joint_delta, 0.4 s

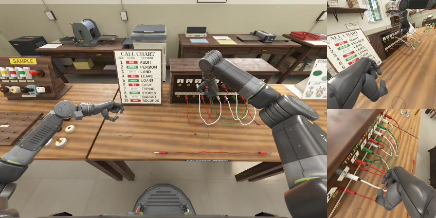R joints 80 32 -69 77 59 -107 139, 588 -227 197, 23 34 -91, -9 -93 -37, 7, tips 18 31 106, 18 63 108, 6 44 74, -10 40 66, -22 39 60. L joints 21 56 -18 103 101 -53 -20, 455 231 155, 1 -52 -85, -77 54 -34, 7, tips 18 -31 106, 18 -63 108, 7 -43 74, -10 -40 66, -22 -39 59. Torso joints 319. Base. Head 0 46. Camera 85 1 610, 68 0 -73, 0 -100 0

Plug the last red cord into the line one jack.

R471650459852521563492499t500500500i500500500m500500500r500500500l500500500 L487513526466542476450499t500500500i500500500m500500500r500500500l501500500
